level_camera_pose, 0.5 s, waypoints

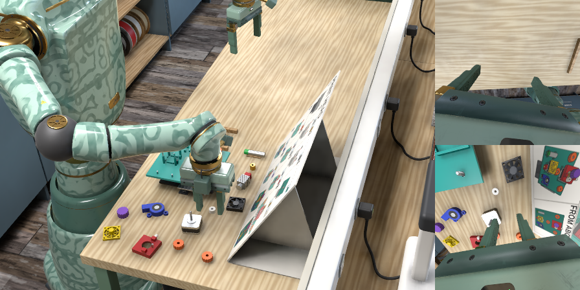R -79 983 1043, -1 100 0, 96 1 -30, 39. L 26 904 1659, 1 100 0, -60 0 -80, 110. Base. Camera 1055, -4 61 79, 100 6 0
R480746511499600500596501470039 L506726665501600500440500420110 B500500500

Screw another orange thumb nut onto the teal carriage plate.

R479749496500600500595500532039
